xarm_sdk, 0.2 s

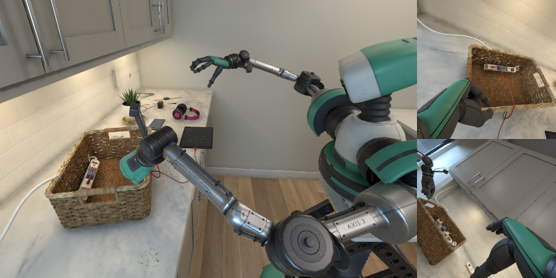R 555 -409 1252, 68 27 -69, 50 52 69, 96, tips 15 -12 123, 21 101 126, 4 106 125, -13 106 122, -28 104 102. L 683 69 1109, 2 -82 -57, -84 -32 43, 0, tips 15 -37 124, 16 -57 125, 6 -44 74, -10 -40 66, -21 -39 60. Base. Camera 444 626 1494, 7 -88 -47, -100 -8 1
right.set_servo_cartesian([554.9, -408.8, 1251.7, 134.8, 12.7, 123.8])
right.set_gripper_position(850)
right.move_thumb(15.3, -12.4, 122.9)
right.move_index(20.5, 101.5, 125.5)
right.move_middle(3.9, 106.2, 125.1)
right.move_ring(-12.7, 106.4, 121.5)
right.move_little(-28.2, 104.5, 102.2)
left.set_servo_cartesian([683.0, 69.4, 1109.4, 143.3, -44.2, -41.6])
left.set_gripper_position(0)
left.move_thumb(14.8, -36.8, 124.3)
left.move_index(16.2, -56.8, 125.4)
left.move_middle(6.3, -43.6, 74.4)
left.move_ring(-9.9, -39.9, 65.9)
left.move_little(-21.1, -38.9, 59.8)
base.move(0.0, 0.0, 0.0)

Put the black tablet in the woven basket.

right.set_servo_cartesian([557.4, -432.1, 1248.0, 130.5, 8.3, 122.1])
right.move_thumb(15.2, -12.5, 123.3)
right.move_index(20.0, 105.7, 124.1)
right.move_middle(3.8, 106.4, 125.1)
right.move_ring(-12.7, 106.5, 121.5)
right.move_little(-28.2, 104.6, 102.2)
left.set_servo_cartesian([682.9, 69.2, 1109.4, 143.2, -44.2, -41.6])
left.set_gripper_position(4)
left.move_thumb(14.8, -36.5, 124.3)
left.move_index(16.1, -57.1, 125.4)
left.move_middle(6.2, -43.5, 73.7)
left.move_ring(-10.1, -39.9, 65.4)
left.move_little(-20.8, -38.9, 59.9)
